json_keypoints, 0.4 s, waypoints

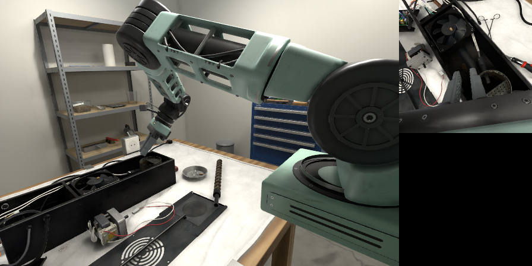R 825 -165 165, 26 57 -78, 91 -42 0, 18. Camera 194 217 436, 65 -70 -28, -74 -67 -3
{"arm": {"points": [793.3, -232.9, 259.1, 807.4, -156.9, 165.3, 842.1, -172.9, 165.4]}}

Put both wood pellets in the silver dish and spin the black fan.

{"arm": {"points": [872.1, -100.5, 250.6, 854.3, -26.1, 156.2, 892.5, -27.0, 156.0]}}
